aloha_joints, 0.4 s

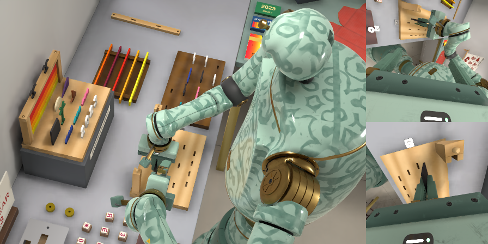R joints 20 8 -46 99 68 -133 13, 346 -56 77, 0 0 -100, 100 -9 0, 4. L joints 32 62 -40 128 125 -75 60, 314 141 298, -9 -77 -64, -7 -63 77, 110. Torso joints 466. Base. Camera 269 944 1628, 1 -61 -80, -99 -13 9
[0.561, 1.085, -0.701, 2.230, 2.178, -1.312, 1.056, 1.00, 0.350, 0.139, -0.796, 1.728, 1.178, -2.317, 0.220, 0.04, 0.466, 0.000, 0.000, 0.000]

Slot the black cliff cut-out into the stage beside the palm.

[0.561, 1.085, -0.700, 2.230, 2.177, -1.312, 1.056, 1.00, 0.315, 0.119, -0.857, 1.712, 1.100, -2.248, 0.224, 0.00, 0.466, 0.000, 0.000, 0.000]
